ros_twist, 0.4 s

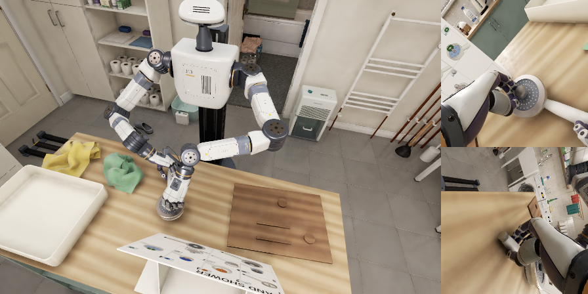R 498 -22 18, 34 25 -91, -40 91 10, 21, tips 18 28 124, 21 64 125, 4 65 126, -12 60 121, -27 61 109. L 631 59 58, 0 1 -100, -96 27 0, 3, tips 15 -44 120, 23 -72 126, 5 -52 121, -10 -41 63, -21 -39 57. Base. Camera 1016 312 845, -67 -15 -73, -25 97 4

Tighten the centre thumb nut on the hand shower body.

right_twist: {linear: {x: 0.000, y: 0.000, z: 0.000}, angular: {x: 0.00, y: 0.00, z: 0.00}}
right_gripper: {position: 0.007}
right_thumb: {thumb_x: -0.003, thumb_y: -0.001, thumb_z: 0.000}
right_index: {index_x: 0.000, index_y: 0.000, index_z: 0.000}
right_middle: {middle_x: 0.000, middle_y: -0.003, middle_z: -0.001}
right_ring: {ring_x: 0.000, ring_y: 0.000, ring_z: 0.000}
right_little: {little_x: 0.000, little_y: 0.000, little_z: 0.000}
left_twist: {linear: {x: 0.001, y: 0.001, z: 0.000}, angular: {x: 0.00, y: -0.01, z: -1.48}}
left_gripper: {position: 0.000}
left_thumb: {thumb_x: -0.003, thumb_y: 0.008, thumb_z: 0.005}
left_index: {index_x: -0.001, index_y: 0.006, index_z: 0.000}
left_middle: {middle_x: 0.000, middle_y: 0.000, middle_z: 0.000}
left_ring: {ring_x: 0.000, ring_y: 0.000, ring_z: -0.007}
left_little: {little_x: -0.001, little_y: -0.001, little_z: -0.004}
cmd_vel: {linear: {x: 0.000, y: 0.000}, angular: {z: 0.000}}
